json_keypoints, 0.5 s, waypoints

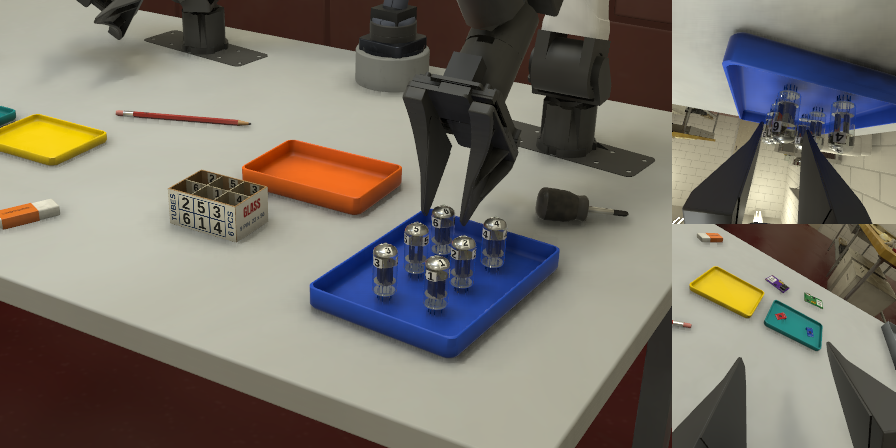R 273 -316 117, 92 18 -35, 36 -73 58, 75. L 382 346 53, 75 10 -65, -14 99 -1, 37. Camera 1183 859 506, -70 -56 -45, -63 78 0
{"right": {"points": [162.9, -337.4, 158.5, 256.4, -281.4, 89.3, 290.6, -350.7, 144.7]}, "left": {"points": [291.9, 333.6, 131.7, 378.0, 373.8, 53.2, 385.9, 317.4, 53.6]}}

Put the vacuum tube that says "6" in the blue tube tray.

{"right": {"points": [163.0, -337.3, 158.5, 256.4, -281.3, 89.3, 290.6, -350.5, 144.7]}, "left": {"points": [290.5, 333.4, 150.7, 374.6, 381.0, 71.0, 384.6, 309.6, 71.5]}}
